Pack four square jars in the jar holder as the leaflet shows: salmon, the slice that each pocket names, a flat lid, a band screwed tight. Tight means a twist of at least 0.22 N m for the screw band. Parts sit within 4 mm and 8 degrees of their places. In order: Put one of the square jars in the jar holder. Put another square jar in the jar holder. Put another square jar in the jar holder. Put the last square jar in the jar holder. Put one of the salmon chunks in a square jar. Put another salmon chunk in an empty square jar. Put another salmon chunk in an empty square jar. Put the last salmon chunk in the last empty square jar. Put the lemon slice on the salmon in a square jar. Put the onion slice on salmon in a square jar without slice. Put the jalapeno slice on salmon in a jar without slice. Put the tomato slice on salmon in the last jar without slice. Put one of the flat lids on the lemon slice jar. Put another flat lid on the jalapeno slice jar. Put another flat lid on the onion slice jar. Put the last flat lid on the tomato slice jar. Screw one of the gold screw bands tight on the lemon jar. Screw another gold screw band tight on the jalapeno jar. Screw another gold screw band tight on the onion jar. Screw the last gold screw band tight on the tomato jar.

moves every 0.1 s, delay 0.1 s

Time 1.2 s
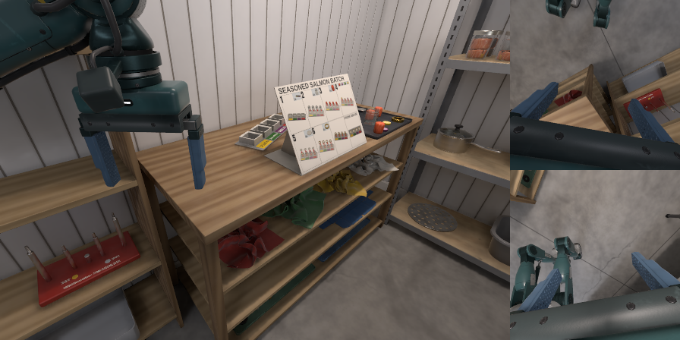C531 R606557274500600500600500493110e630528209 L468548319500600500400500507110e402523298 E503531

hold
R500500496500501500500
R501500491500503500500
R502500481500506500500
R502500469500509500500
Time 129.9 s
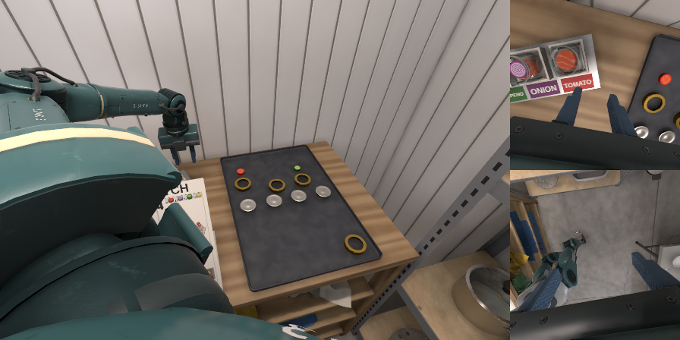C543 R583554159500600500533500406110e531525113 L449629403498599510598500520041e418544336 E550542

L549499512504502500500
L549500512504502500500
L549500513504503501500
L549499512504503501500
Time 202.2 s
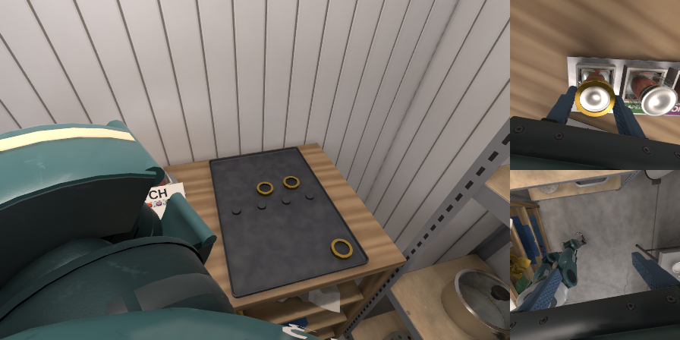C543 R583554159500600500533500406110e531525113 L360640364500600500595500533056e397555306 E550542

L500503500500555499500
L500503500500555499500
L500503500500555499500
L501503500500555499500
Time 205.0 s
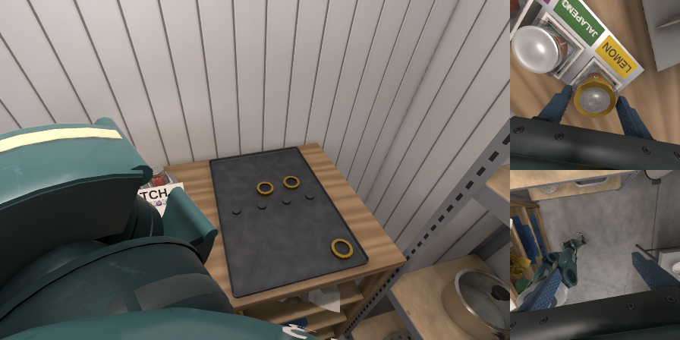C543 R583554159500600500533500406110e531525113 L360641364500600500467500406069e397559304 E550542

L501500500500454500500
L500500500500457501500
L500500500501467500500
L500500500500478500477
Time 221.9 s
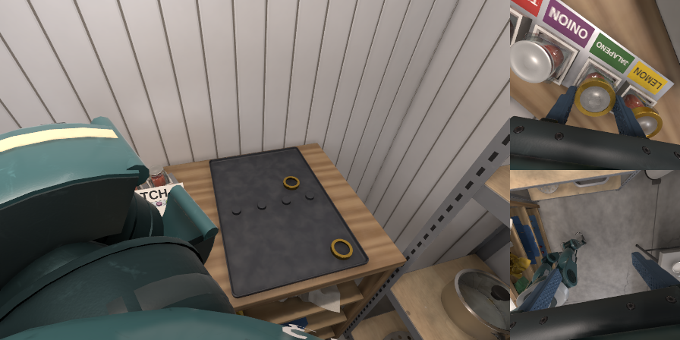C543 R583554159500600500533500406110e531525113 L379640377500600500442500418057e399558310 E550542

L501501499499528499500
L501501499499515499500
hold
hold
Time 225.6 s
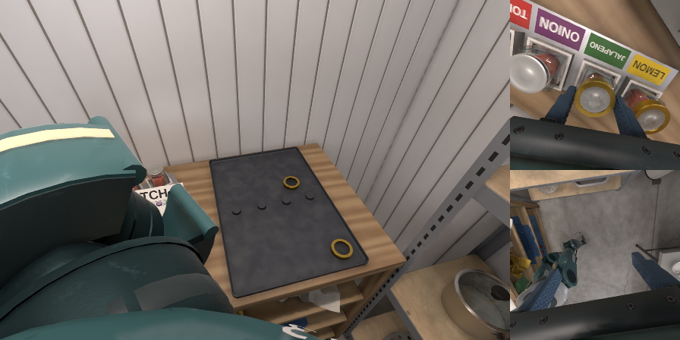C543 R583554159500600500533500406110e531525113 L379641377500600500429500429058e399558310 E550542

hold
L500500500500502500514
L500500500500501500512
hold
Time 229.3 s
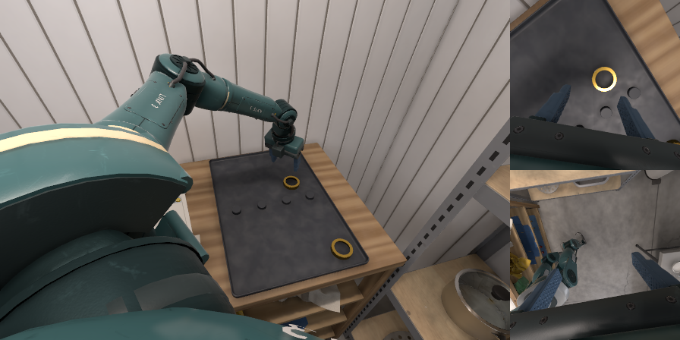C543 R583553159500600500533500406110e531525113 L531636404514597520583500444074e466545354 E550542

L515533504501494499500
L504522502501498500500
L500511501
hold
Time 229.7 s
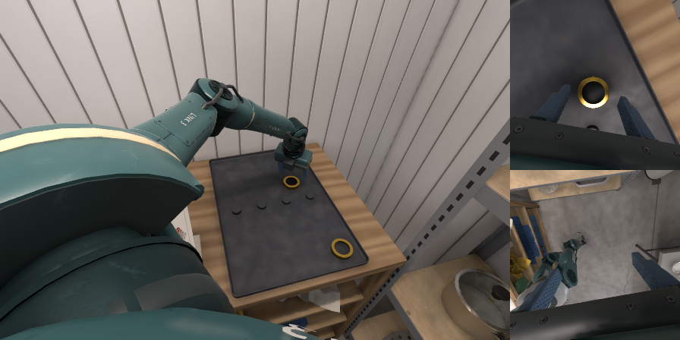C543 R583553159500600500533500406110e531525113 L537648405512597522587500451074e480555352 E550542

hold
hold
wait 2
L500506500
L500513500
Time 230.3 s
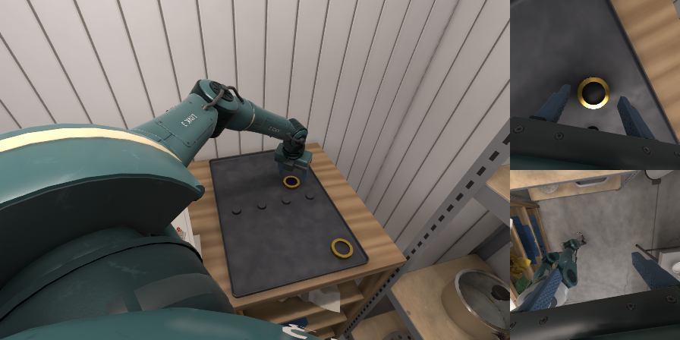C543 R583553159500600500533500406110e531525113 L537649405512597523587500451074e480555352 E550542

L500517500
L499518500500500500496
L500516500
L501511500
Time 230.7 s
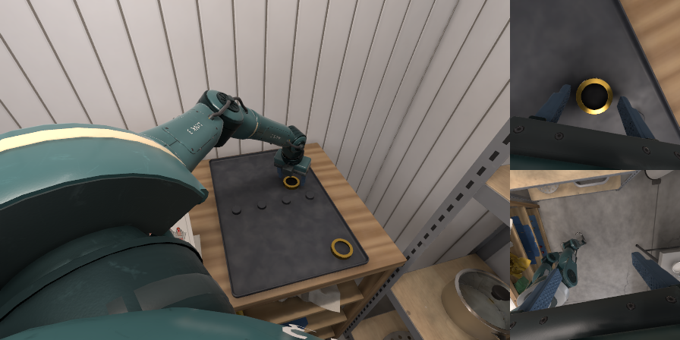C543 R583553159500600500533500406110e531525113 L536655405512597523587500451072e483561350 E550542

L500505500
hold
hold
L500500500500500500476
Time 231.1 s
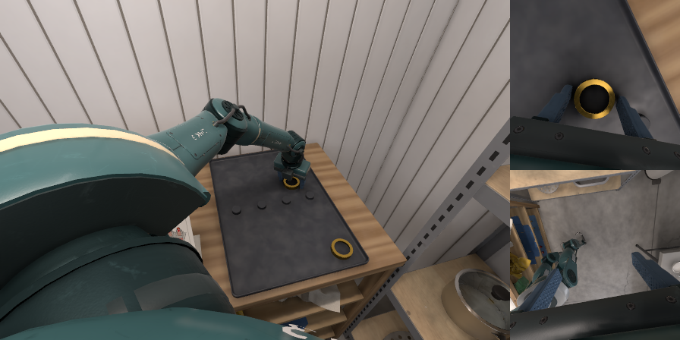C543 R583553159500600500533500406110e531525113 L537658405513597523587500451070e485563349 E550542

hold
hold
hold
hold
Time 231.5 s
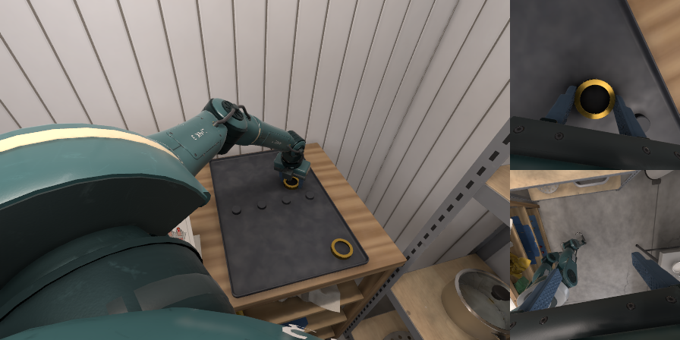C543 R583553159500600500533500406110e531525113 L537658405513597523587500451057e484563349 E550542

hold
L500496500
L500488500
L499482500
L500480500
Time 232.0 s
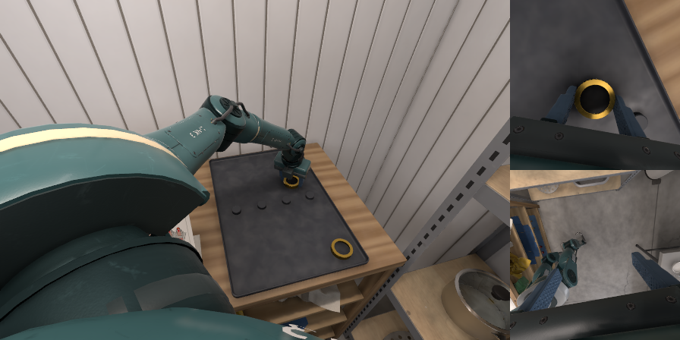C543 R583553159500600500533500406110e531525113 L537656405513597523587500451057e483561350 E550542

L500485500e497486504
L500493500
hold
hold
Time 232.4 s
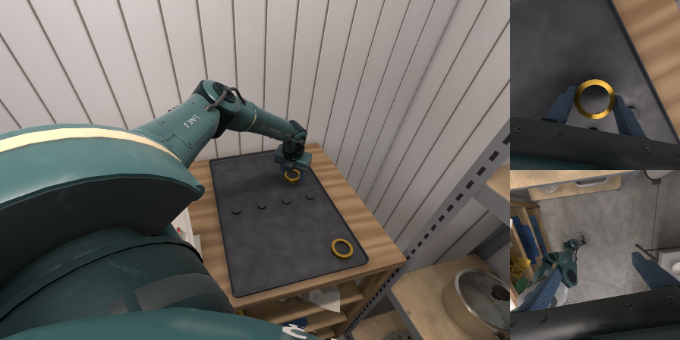C543 R583553159500600500533500406110e531525113 L536650405513597523587500451057e481556352 E550542

L500492500
L497482500500499500500
L489470499500495500500
L480462498500490500500
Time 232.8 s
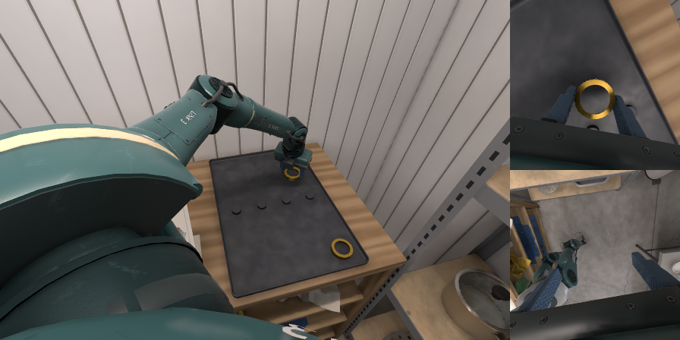C543 R583553159500600500533500406110e531525113 L536646405513597523587500452057e479553353 E550542

L468465496499485500500e460478503
L457472495499480500500e454485500
L450481495500477500500
L448489495500476500500e456496494
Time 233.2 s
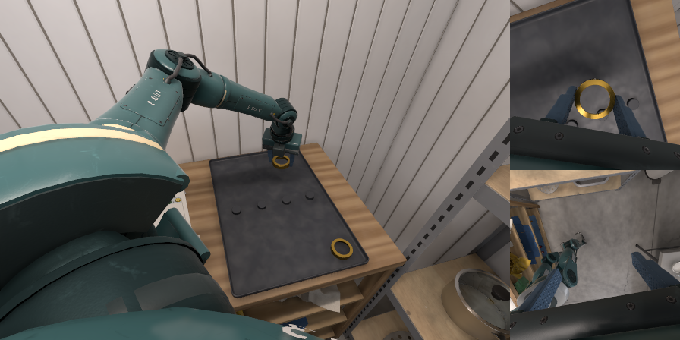C543 R583554159500600500533500406110e531525113 L522631404507597525596500472057e462543354 E550542

L446495495499475500500e458502491
L446498494499474500500
L446500494500474501500
L446500494500475501500
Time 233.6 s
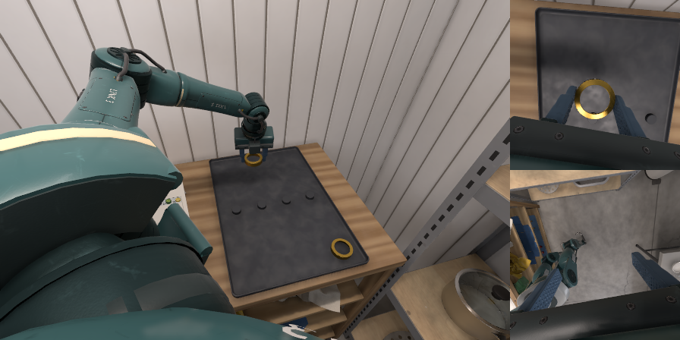C543 R583553159500600500533500406110e531525113 L499627402498597526599499510057e443542350 E550542

L446501494500475500500
L446501493500475500500
L447500493500475501500
L446500493500475501500
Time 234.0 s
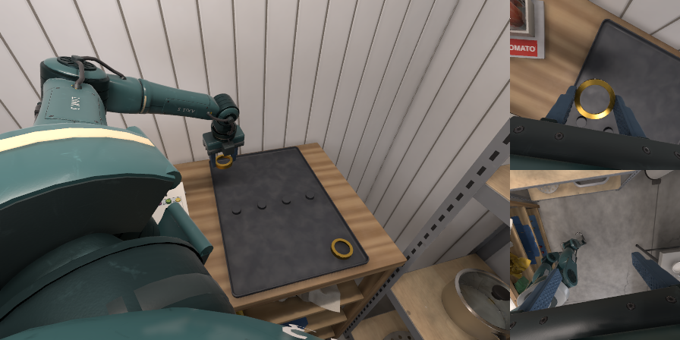C543 R583553159500600500533500406110e531525113 L474627400488597523588499548057e428543343 E550542

L446501493499475500500
L446500493500474500500
L447500493500475500500
L447500493500475500500
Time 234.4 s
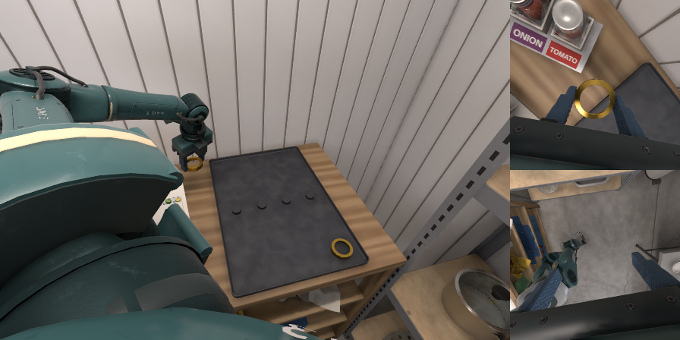C543 R583553159500600500533500406110e531525113 L450627397480597516563500578057e417544335 E550542

L447500493500475501500e485506483
L447501492500475501500
L448501493500475500500
L447501492500475500500
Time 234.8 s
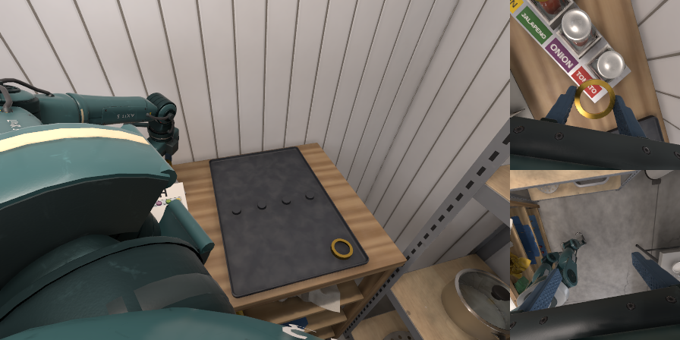C543 R583553159500600500533500406110e531525113 L427628394475597508528500596057e409546327 E550542

L449502493500475500500
L453504493500477501500e497505496
L466506495500484501500e500503500
L480506498500490500500e502500502
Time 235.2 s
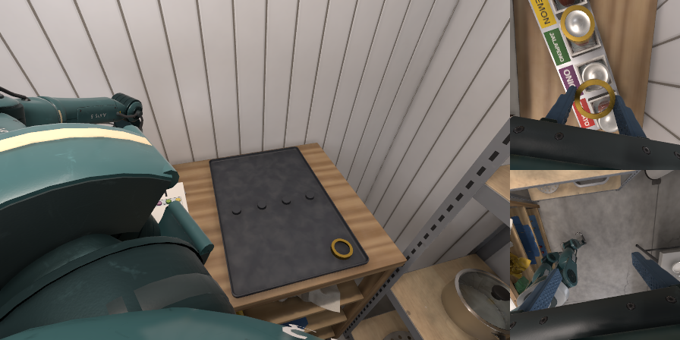C543 R583553159500600500533500406110e531525113 L406628392475597498494500600057e406547324 E550542

L491504500e502501503
hold
hold
hold
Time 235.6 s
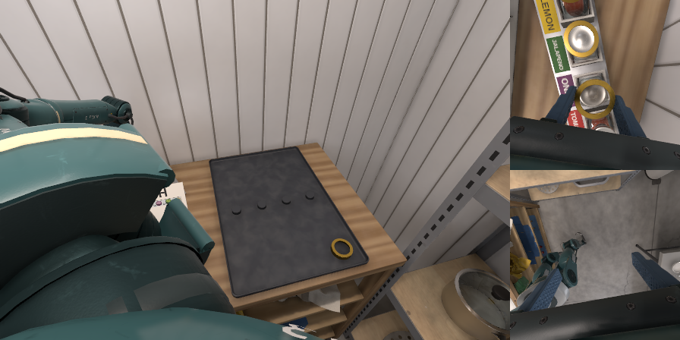C543 R583553159500600500533500406110e531525113 L398631391475597495482500598057e407548325 E550542

L500504499
L500509499
L501512500
L501511500
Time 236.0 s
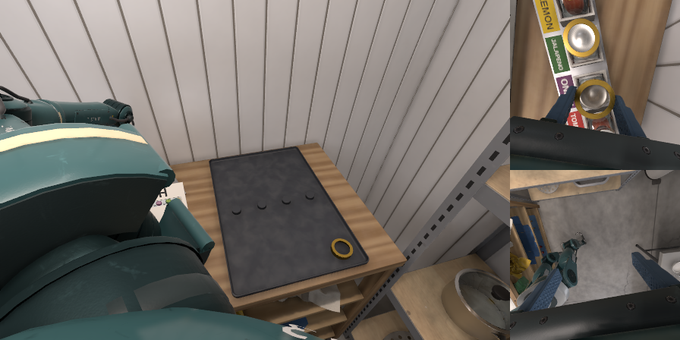C543 R583553159500600500533500406110e531525113 L398633391475597495482500598057e407548325 E550542

L501506500
hold
hold
L500502500e502496503
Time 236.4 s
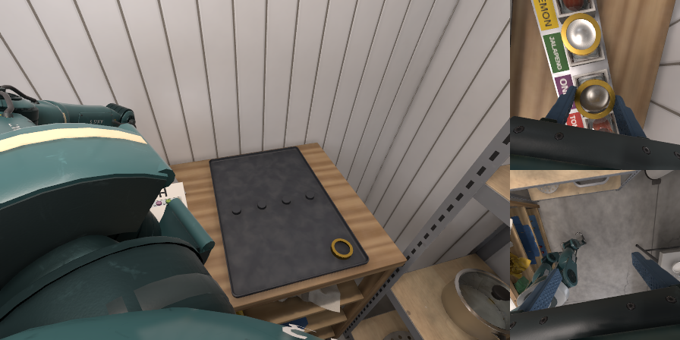C543 R583553159500600500533500406110e531525113 L399635391475597495482500598057e408548327 E550542

L499504500e503495503
Le502497502
L500502501
hold
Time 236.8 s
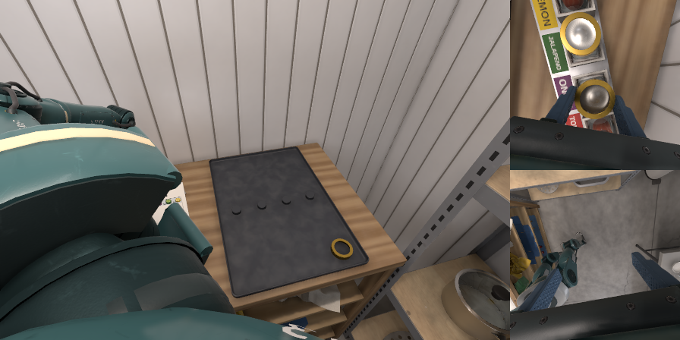C543 R583553159500600500533500406110e531525113 L398637391475597495482500598057e409546328 E550542

L500501500e502496503
L500502500e503494503
L500502500
hold
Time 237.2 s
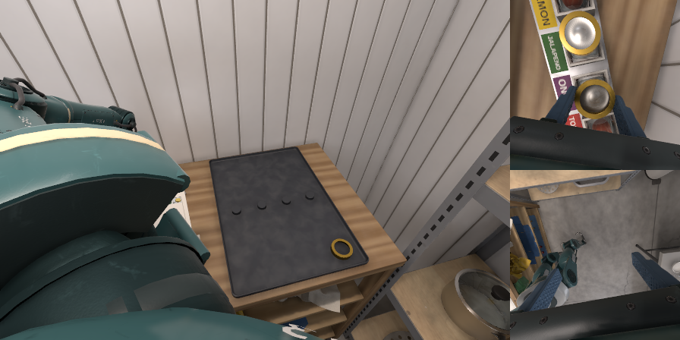C543 R583554159500600500533500406110e531525113 L398638391475597495482500598057e410545329 E550542

hold
L500499500
L500496500
L500494500
L500494500
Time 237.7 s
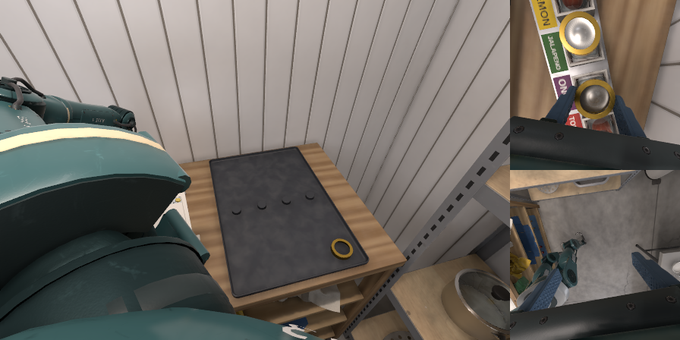C543 R583553159500600500533500406110e531525113 L399637391475597495482500598057e410545329 E550542

hold
hold
hold
L500502499
L500505499
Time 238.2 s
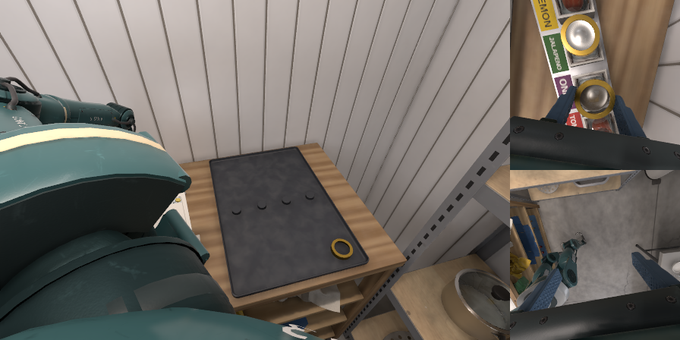C543 R583553159500600500533500406110e531525113 L398635391475597495482500598057e410545328 E550542

L500505499
L500503500
L500502500
hold
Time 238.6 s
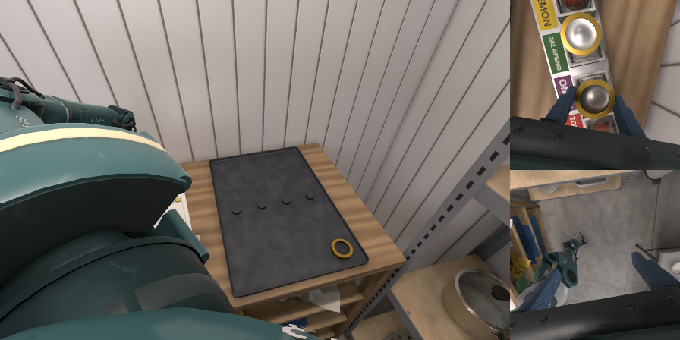C543 R583553159500600500533500406110e531525113 L398637390475597495482500598057e410545329 E550542

L500502500
hold
L500502500
hold
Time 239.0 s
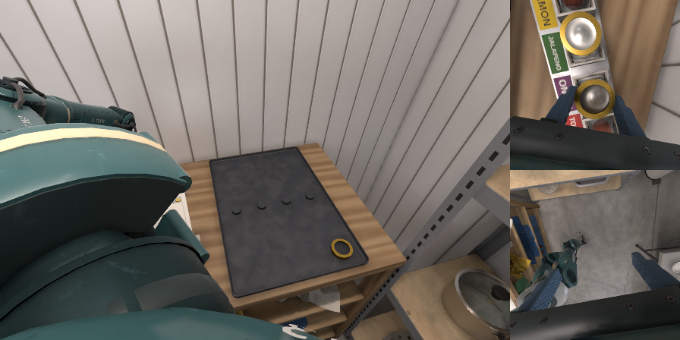C543 R583554159500600500533500406110e531525113 L398638390475597495482500598057e410545329 E550542

hold
L500499500
L500496500
L500494500
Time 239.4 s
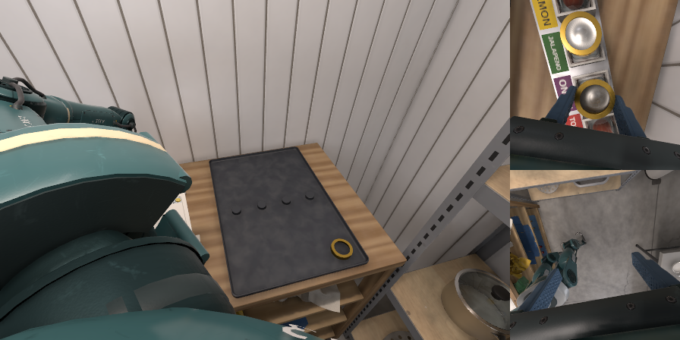C543 R583554159500600500533500406110e531525113 L398637390475597495482500598057e410545329 E550542

L500494500
L500497500
hold
hold
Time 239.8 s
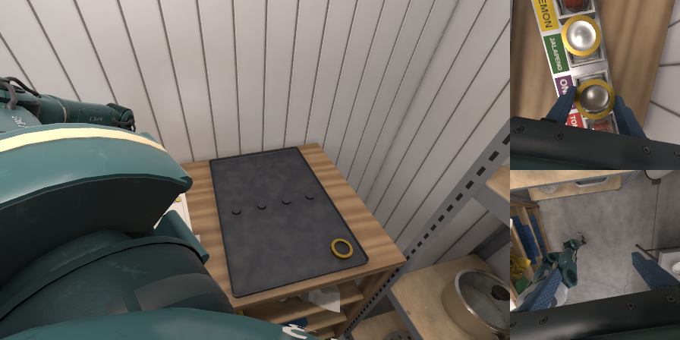C543 R583553159500600500533500406110e531525113 L398635390475597495482500598057e409544328 E550542

L501502500
L501504501
L500504501
L499503500
L500502499
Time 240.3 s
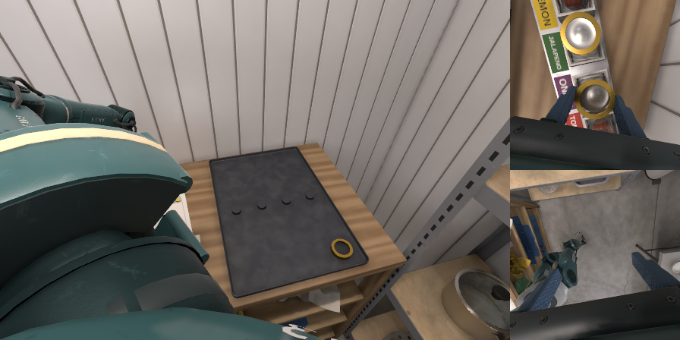C543 R583553159500600500533500406110e531525113 L399637391475597495482500598057e410545329 E550542

hold
L500502500
L500503500
hold
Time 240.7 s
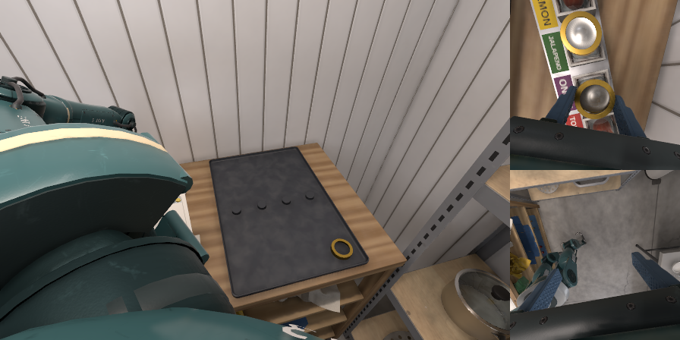C543 R583553159500600500533500406110e531525113 L399638390475597495482500598057e410545329 E550542

hold
hold
L500501500
L500503500
L500503501e503497503
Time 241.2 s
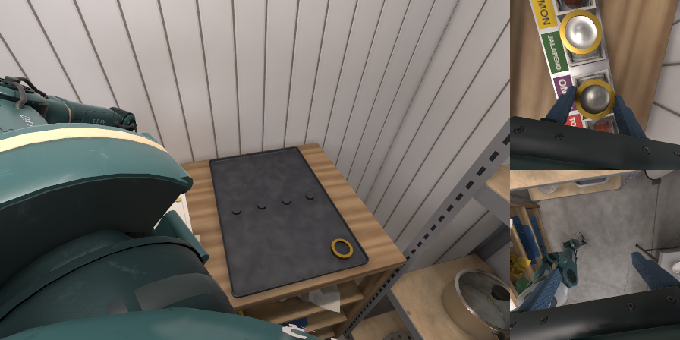C543 R583553159500600500533500406110e531525113 L399638390475597495482500598057e411545330 E550542

L500503501500501500500e504496504
L500502500500507500500
L500501500501516500500
L500501501501528500500
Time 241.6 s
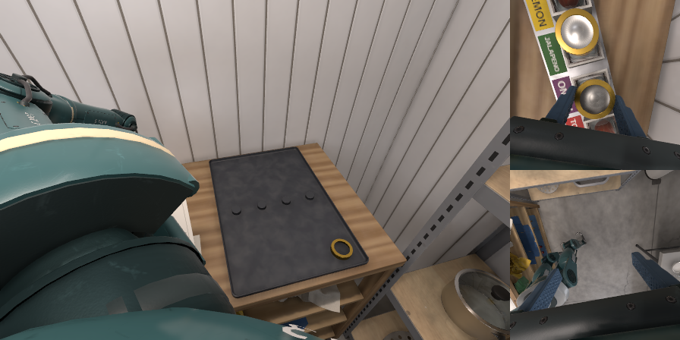C543 R583554159500600500533500406110e531525113 L399640391474597496486501599057e412544331 E550542

L500501501500537499500
L500501501500541499500
L500501501500542500500
L501501501500542500500e487499484
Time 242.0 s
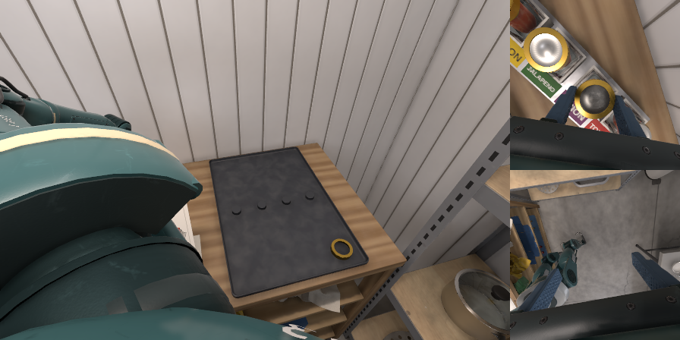C543 R583554159500600500533500406110e531525113 L399640391477597511544500590057e407542325 E550542

L501501501500542499500
L501501501500542499500
L502502500500542499500e492506485
L502502500499542500500
